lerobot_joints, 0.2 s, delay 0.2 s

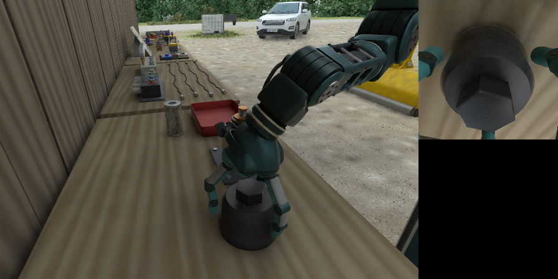R joints -81 16 75 -27 -60 -136, 189 438 50, 0 0 -100, -71 -70 0, 110, tips 0 -64 153, 54 31 153, -54 31 153. Torso joints 845. Base. Camera 13 728 364, 60 -65 -47, -74 -67 -3
{"j1.pos": -81.4, "j2.pos": 16.3, "j3.pos": 74.6, "j4.pos": -26.7, "j5.pos": -59.7, "j6.pos": -135.8, "grip.pos": 74, "thumb_x.pos": 0.0, "thumb_y.pos": -64.4, "thumb_z.pos": 152.5, "index_x.pos": 54.2, "index_y.pos": 31.3, "index_z.pos": 152.5, "middle_x.pos": -54.1, "middle_y.pos": 31.3, "middle_z.pos": 152.8, "t1.pos": 845.0, "forward.pos": 0.0, "left.pos": 0.0, "turn_left.pos": 0.0}

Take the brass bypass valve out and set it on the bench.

{"j1.pos": -79.8, "j2.pos": 15.7, "j3.pos": 94.5, "j4.pos": -22.7, "j5.pos": -77.0, "j6.pos": -144.9, "grip.pos": 77, "thumb_x.pos": 0.0, "thumb_y.pos": -65.9, "thumb_z.pos": 152.5, "index_x.pos": 56.5, "index_y.pos": 32.8, "index_z.pos": 152.4, "middle_x.pos": -56.6, "middle_y.pos": 32.8, "middle_z.pos": 152.7, "t1.pos": 845.0, "forward.pos": 0.1, "left.pos": 0.0, "turn_left.pos": 0.0}
